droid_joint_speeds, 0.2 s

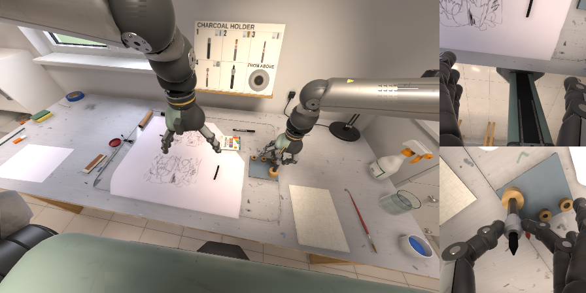R joints 111 36 -118 107 -71 10 99, 514 -197 137, 1 -1 -100, 50 87 -1, 17, tips 0 -18 144, 23 78 146, 0 17 146, -23 78 145. L joints 142 32 -112 128 -69 38 -86, 391 126 322, 0 0 -100, 0 -100 0, 126, tips 0 76 145, 23 -74 147, 0 -74 147, -23 -74 147. Torso joints 688. Base. Camera 131 10 650, 63 8 -77, 13 -99 0

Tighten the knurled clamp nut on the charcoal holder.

[0.00, 0.00, 0.00, 0.00, 0.00, 0.00, 0.00, 0.55, 0.000, -0.246, 0.056, 0.000, -0.015, 0.005, 0.000, 0.277, 0.073, 0.000, -0.011, 0.005, 0.00, 0.00, 0.00, 0.00, 0.00, 0.00, 0.00, 0.00, 0.000, 0.000, 0.000, 0.000, 0.000, 0.000, 0.000, 0.000, 0.000, 0.000, 0.000, 0.000, 0.000, 0.000, 0.000, 0.00]
